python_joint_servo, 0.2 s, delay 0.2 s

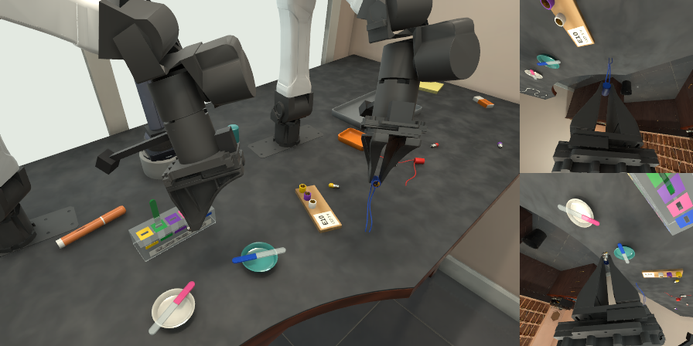R joints 54 8 99 54 105 -8, 301 -49 110, 38 10 -92, -81 52 -28, 9. L joints 4 -4 112 49 70 -35, 374 241 115, 35 -37 -86, 70 72 -3, 13. Camera 623 -146 447, -66 43 -61, 54 84 0
right.servo_j([0.945, 0.148, 1.729, 0.940, 1.824, -0.139])
right.gripper.move(0.009)
left.servo_j([0.077, -0.070, 1.948, 0.849, 1.218, -0.611])
left.gripper.move(0.013)

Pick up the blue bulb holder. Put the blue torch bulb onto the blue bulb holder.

right.servo_j([0.991, -0.209, 2.093, 0.558, 2.004, 0.198])
right.gripper.move(0.004)
left.servo_j([0.291, -0.234, 2.238, 0.414, 1.028, -0.382])
left.gripper.move(0.003)
